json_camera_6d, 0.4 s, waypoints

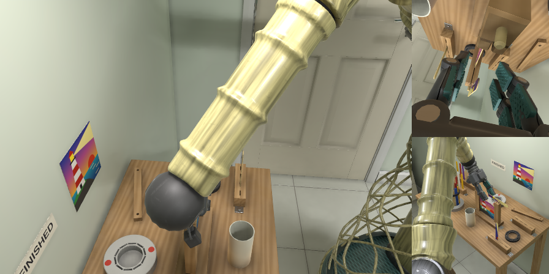R -30 128 698, 6 15 99, -100 -6 7, 44. Base. Camera 691, 0 -80 -60
{"arm": {"position": [-0.030, 0.128, 0.698], "rotation": [-0.071, 0.986, -0.149, -0.995, -0.061, 0.074], "gripper": 0.044}, "base": [0.000, 0.000, 0.000]}

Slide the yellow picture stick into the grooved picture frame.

{"arm": {"position": [-0.028, 0.100, 0.715], "rotation": [-0.089, 0.836, -0.541, -0.996, -0.062, 0.068], "gripper": 0.044}, "base": [0.000, 0.000, 0.000]}
